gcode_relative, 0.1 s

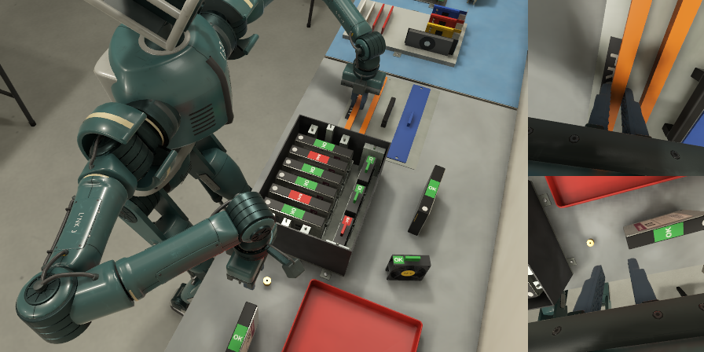R 347 -299 192, 0 0 -100, 0 -100 0, 32. L 378 378 18, 0 0 -100, 100 -1 0, 15. Base. Camera 514 -627 1017, -23 54 -81, 92 39 -1

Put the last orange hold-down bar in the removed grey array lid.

T2 G91 G1 X0.1 Y0.1 Z-0.7 A0.0 B0.0 C0.0 S0.0
